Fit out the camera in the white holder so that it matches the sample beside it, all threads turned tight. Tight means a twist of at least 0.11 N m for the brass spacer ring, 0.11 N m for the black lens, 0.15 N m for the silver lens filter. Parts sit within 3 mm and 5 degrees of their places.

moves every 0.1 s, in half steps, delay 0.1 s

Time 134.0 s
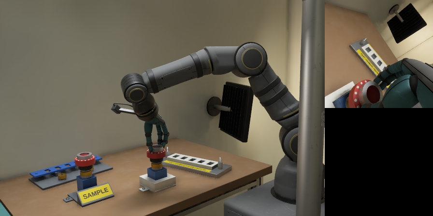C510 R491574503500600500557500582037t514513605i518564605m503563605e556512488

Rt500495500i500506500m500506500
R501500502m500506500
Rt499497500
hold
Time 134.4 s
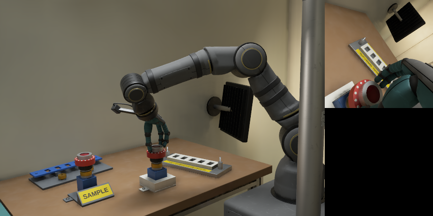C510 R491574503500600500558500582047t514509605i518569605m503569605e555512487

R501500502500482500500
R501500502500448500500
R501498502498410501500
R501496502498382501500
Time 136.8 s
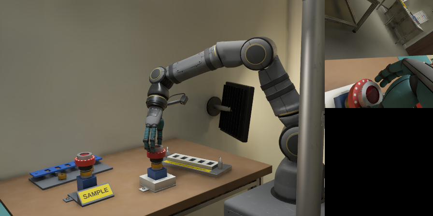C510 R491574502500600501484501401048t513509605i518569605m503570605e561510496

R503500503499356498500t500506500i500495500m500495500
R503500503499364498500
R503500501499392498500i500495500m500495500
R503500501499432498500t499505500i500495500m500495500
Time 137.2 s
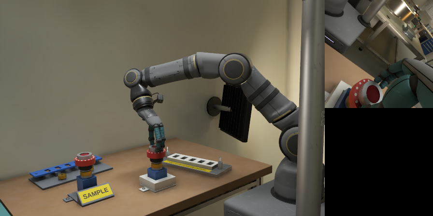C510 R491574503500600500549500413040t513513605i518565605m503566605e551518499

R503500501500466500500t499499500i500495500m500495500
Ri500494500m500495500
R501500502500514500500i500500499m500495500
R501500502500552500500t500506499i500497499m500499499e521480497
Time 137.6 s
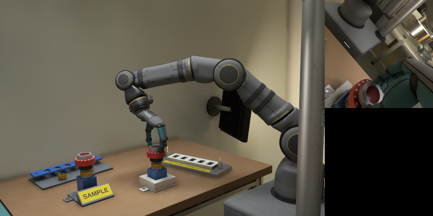C510 R491574502500600500566500425036t513511605i518561606m503560606e547522499

R502500504500590500500t501516498i500493499m500499499
R501498502500620500500t502521496i499489498m500497498
R502498504500636500500t503521495i499487497m500494498
R501498502500644500500i499486496
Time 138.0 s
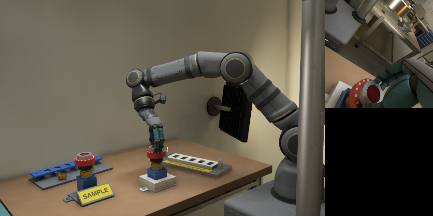C510 R491574502500600501516500401033t512515604i518561605m503560605e555515498

R501498502500648500500
R502498504500650500500
R502498504498646501500
R502498504499642503500
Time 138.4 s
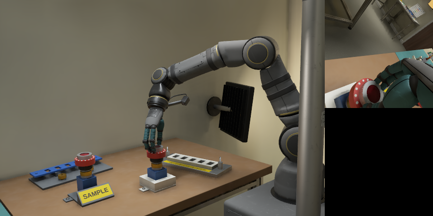C510 R491574503501600501440501420032t512515604i518561605m503560605e571506491

R503498503499628503500
R503498503501612502500
R503496501501594502500
R501496502501578502500
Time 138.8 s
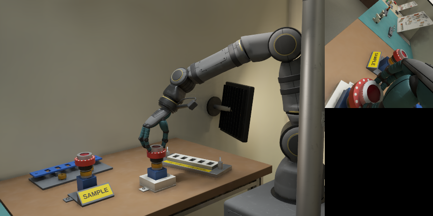C510 R491574503501600500404501473032t512516604i518561605m503560605e584502485

R500498500501568502500
R501498502501564502500
R501498502501560502500
R501498502501560502500
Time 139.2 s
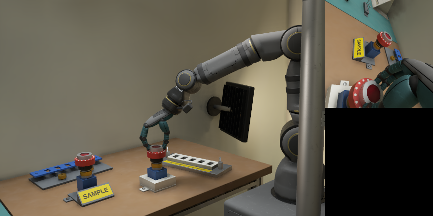C510 R491574503500600500400500510032t512516604i518561605m503560605e588502482

R500498500500558500500
R501498502500558500500
R500498500500558500500
R501498502501558502500
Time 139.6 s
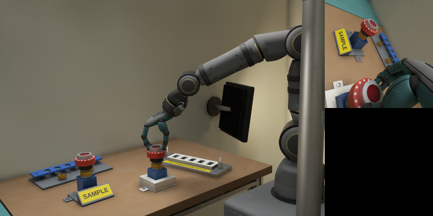C510 R491574503501600500408501540032t512516604i518561605m503560605e589502480

R501498502500560500500
R501498502500562500500
R501498502500568500500
R501498502500576500500
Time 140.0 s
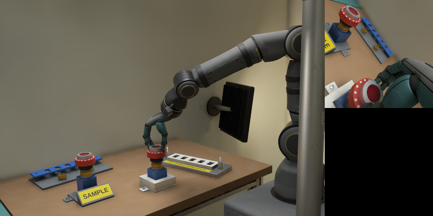C510 R491574503501600500427501568032t512516604i518561605m503560605e586502481

R500498500500590500500
R500498500500608500500
R501498502501624502500
R501498502503636501500
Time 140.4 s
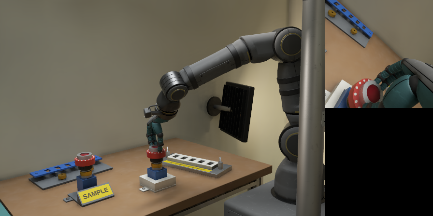C510 R491574503500600499473501596032t513515604i518561605m503560605e576504484

R503498501502640499500
R503498501502636499500
R502498499501614497500t501510499i500493499m500497500
R502498499501578497500t500501500i500499500m500499500
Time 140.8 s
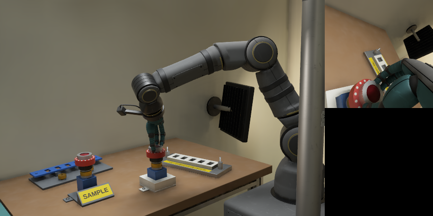C510 R491574503499600500544500590033t512515604i518561605m503560605e559511488

R503498501499542498500t500499500i500501500m500501500
R503498501500518500500t500499500i500502500m500502500
Rt501499500i500502500m500502500
Rt501498500i500503500m500503500
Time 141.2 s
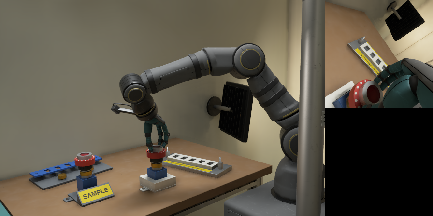C510 R491574503500600500560500580037t512513604i518564605m503562605e555513489

Rt501494500i500506500m500507500
hold
Rt500497500m501505500
R501500502500494500500
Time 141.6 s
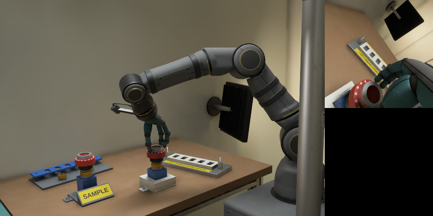C510 R491574503500600500560500580048t513508604i518569605m503569605e555513489

R501500502500468500500t500501500
R501500502500436500500
R501498502498402501500
R503498501500380500500
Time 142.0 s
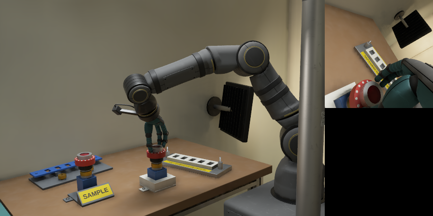C510 R491574503500600500536500593048t513509604i518570605m504570605e560510488

R503498501500368500500
R503498501500364500500
R501498502500366500500
R501498502500370500500
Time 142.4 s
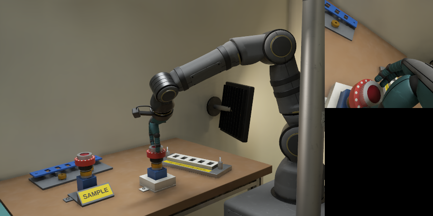C510 R491574503501600499465501594048t513509604i518570605m504570605e578503484

R501498502501382502500
R501496502501394502500
R499496503499406503500
R500496504499412503500
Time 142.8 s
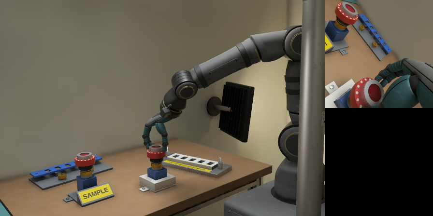C510 R492575502502600499417502556048t513509604i518570605m504570605e588502480

R498496505500416504500
R498496505501416502500
R498498505501414502500
R499500503500408500500
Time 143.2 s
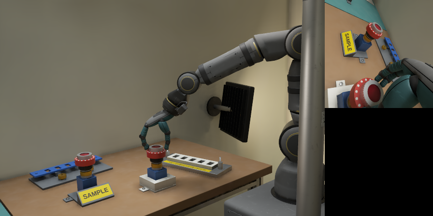C510 R492574503501600500401501513048t513509604i518570605m504570605e588502482

R498498501499396503500
R497496499499384503500
R496496502497374503500
R498498501497366503500
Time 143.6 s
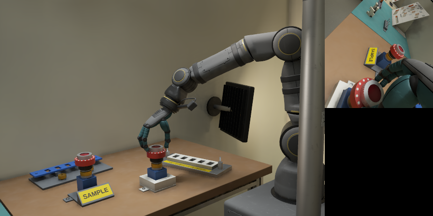C510 R491574503502600501411502455048t513509604i518570605m504570605e581503486

R498498501497362503500
R501500502498360501500
R503500501498360501500e397550543
R503500501498362501500
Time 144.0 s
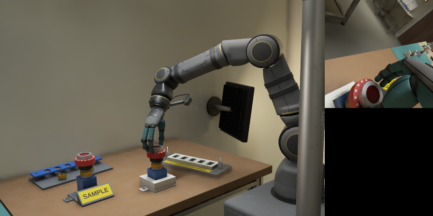C510 R491574503500600501466501406048t513509604i518570605m504570605e565508494

R503500501499362498500
R503500501499364498500t500503500i500497500m500497500
R503500503499368498500t500505500i500495500m500495500
R503500501499382498500t500505500m500495500
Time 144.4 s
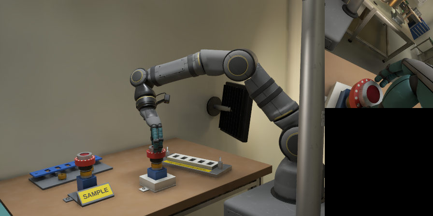C510 R491574503500600500540500408044t513511604i518567605m504567605e551518498

R501500502499416498500t500505500i500495500m500495500
Rt500504500i500495500m500495500
R501498502500482500500t500499500i500495500m500495500
R503498501500500500500i499500500m500495500
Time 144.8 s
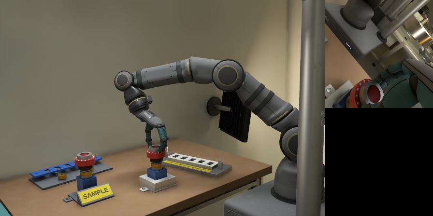C510 R491574503500600500570500429036t513513605i518563606m504562606e545523498

R503498501501534502500t500505499i499497499m500499499
R501500502500570500500t500515498i499493499m500498499
R501498502500606500500t500517497i500491498m500497498
R501498502500628500500e570442489
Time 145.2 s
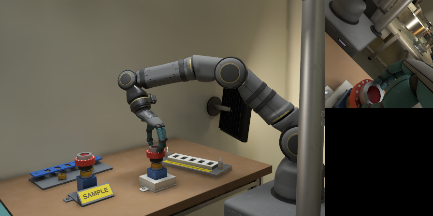C510 R491574503500600500547500412034t513515604i518562605m504561605e550519499

R501498502500642500500t501516497i500490498m500494499
R501498502498646501500t502517497i499489498m500494499
R499498503498648501500t502519496i499488498m500493499
R500498504498648501500t502521495i499487497m500493498
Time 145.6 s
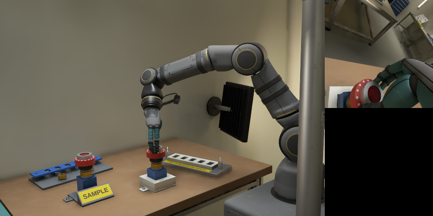C510 R491574502500600500471501404033t513515604i518562605m503561605e564509495

R502498504500646500500
R502498504501640502500t502521495
R502498504501624502500
R502498504501606502500
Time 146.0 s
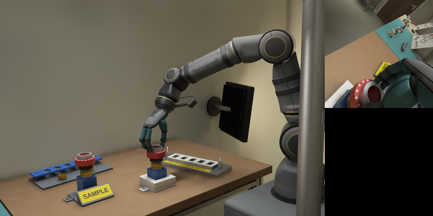C510 R491574502501600500412501452033t513515604i518561605m503561605e580503487

R500498504499588503500
R500498504501576502500
R499498503501568502500
R501498502501562502500
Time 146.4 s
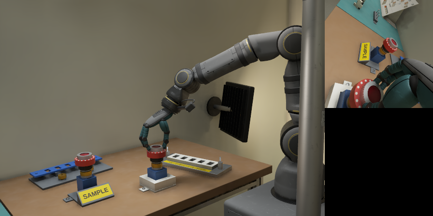C510 R491574503501600500400501492033t513515604i518561605m503561605e586502484

R501498502501560502500
R501498502500560500500
R501498502498560501500
R499498503498558501500
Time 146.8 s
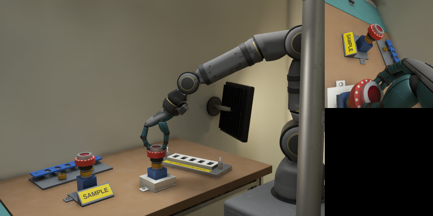C510 R491574503500600500404500529033t513515604i518561605m503561605e589502481

R501498502500558500500
R501498502500558500500
R502498504501560502500
R502498504501564502500
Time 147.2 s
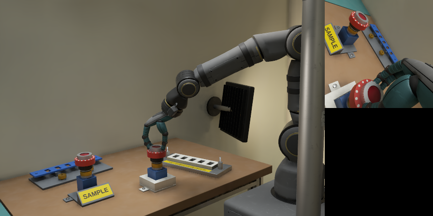C510 R491574503500600500418501557033t513515604i518561605m503561605e588502480

R502500504500570500500
R501500502500578500500
R501500502500594500500
R501500502500610500500
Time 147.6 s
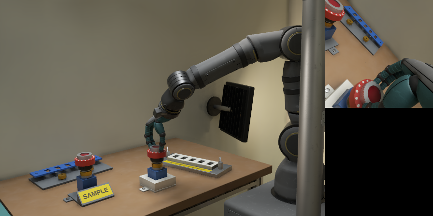C510 R491574503501600499442501582033t513515604i518561605m503561605e584502481

R501500502501626502500
R501500502503634501500
R503500501502636499500
R503500501502626499500t502516497i499490498m500495499
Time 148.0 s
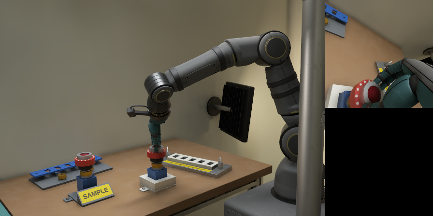C510 R491574503499600499516501599033t513515604i518561605m503561605e565507487

R504498500502594499500t501505499i500497499m500498499
R504498500502558499500t500499500i500501500m500501500
R503498501500528500500t500499500i500501500m500501500
Rt500499500i500502500m500502500
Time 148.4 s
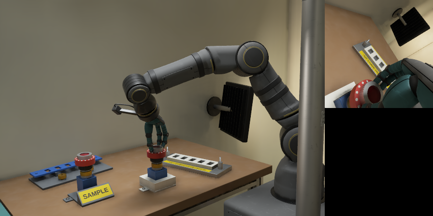C510 R491574503500600500555500584037t513513604i518563605m503562605e556512488

Rt500498500i500502500m500503500
Rt500495500i500505500m500506500
Rt500495500i499506500m500507500
Rt500497500m500505500
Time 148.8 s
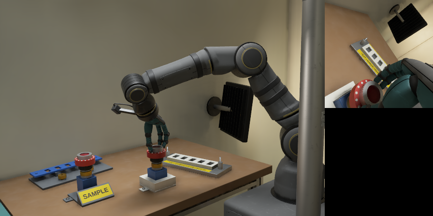C510 R491574503499600500556500583045t513510604i518568605m503568605e556512489

Ri500502500
R501500502500482500500
R501500502500448500500
R501498502500412500500
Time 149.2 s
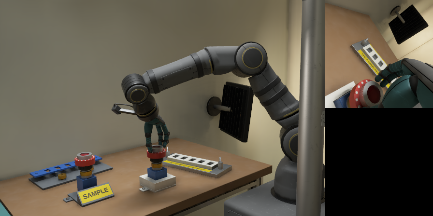C510 R491575503500600500548500587049t513508604i518570605m503570605e558511488

R501498502500382500500
R503498501500366500500
R503498501500356500500
R503498501502358499500
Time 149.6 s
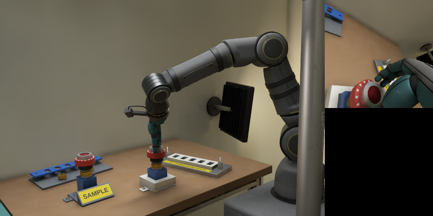C510 R491575503500600499482501598049t513508604i518570605m503570605e573504485

R503498501502366499500
R501498502501378502500
R501496502499390503500
R500496504499402503500
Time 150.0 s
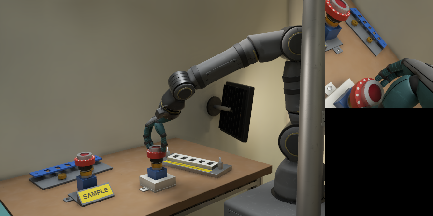C510 R492575502502600499423502563049t513508604i518570605m503570605e587502480

R498496505499408503500
R498496505499410503500
R498496505499410503500
R497496503499404503500
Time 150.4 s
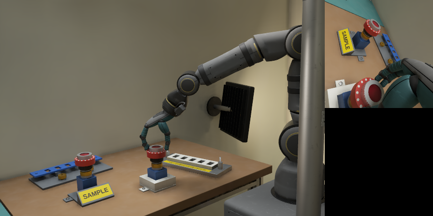C510 R492575503502600499402502518049t513508604i518570605m503570605e589502482

R496498502500396504500
R496498502500384504500
R498498501499370503500
R498496501499360503500
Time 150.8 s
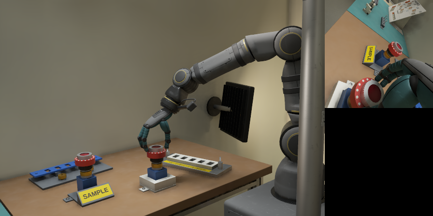C510 R491575503502600500405502468049t513508604i518570605m503570605e584502485

R500498500499354503500
R501498502496352502500
R503500501497352499500e389554546
R503500501497352499500
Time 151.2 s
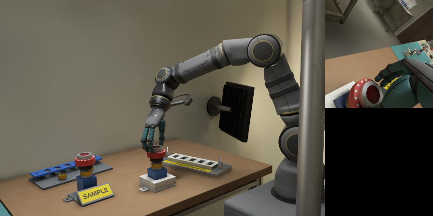C510 R491574503500600501466501406049t513508604i518570605m503570605e565508494

R503500501499352498500
R503500501499356498500t500506500i500495500m500495500
R503500503499362498500
R501500502499390498500i500495500m500495500
